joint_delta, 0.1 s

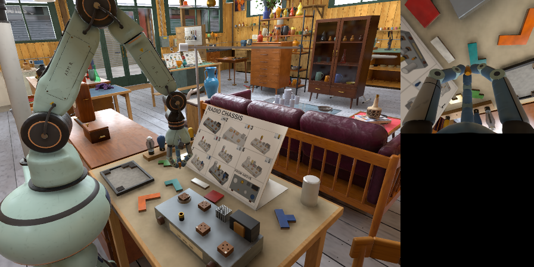R joints 16 22 126 3 28 -144, 371 -110 108, 0 1 -100, -57 82 1, 9, tips 0 -12 147, 13 8 147, -9 5 146. Torso joints 319. Base. Camera -58 -817 565, 56 74 -38, 78 -62 -5

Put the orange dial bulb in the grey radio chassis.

R590485523508499447491t500512494i486488491m511494493 B500500500
